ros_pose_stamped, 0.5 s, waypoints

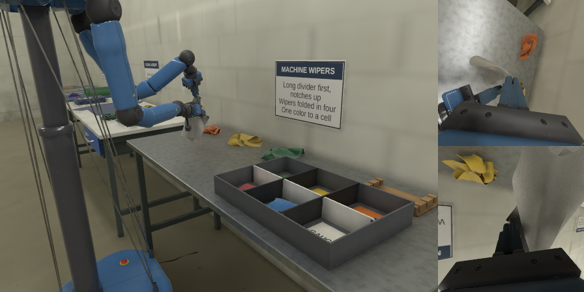R 581 93 199, 83 48 -28, -54 80 -25, 3. L 564 128 299, 35 43 -83, 90 9 43, 2. Base. Camera -175 -1385 512, 48 83 -29, 86 -51 -5
right_pose: {position: {x: 0.5811, y: 0.0926, z: 0.1985}, orientation: {x: -0.306, y: 0.740, z: 0.076, w: 0.594}}
right_gripper: {position: 0.0026}
left_pose: {position: {x: 0.5636, y: 0.1282, z: 0.2993}, orientation: {x: 0.608, y: 0.739, z: 0.290, w: 0.000}}
left_gripper: {position: 0.0023}
base: {forward: 0.0000, left: 0.0000, turn_left: 0.000}

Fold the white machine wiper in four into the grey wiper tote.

right_pose: {position: {x: 0.5704, y: 0.0818, z: 0.2087}, orientation: {x: -0.343, y: 0.740, z: 0.052, w: 0.576}}
right_gripper: {position: 0.0000}
left_pose: {position: {x: 0.5533, y: 0.1261, z: 0.3044}, orientation: {x: 0.623, y: 0.732, z: 0.274, w: 0.035}}
left_gripper: {position: 0.0000}
base: {forward: 0.0000, left: 0.0001, turn_left: 0.000}
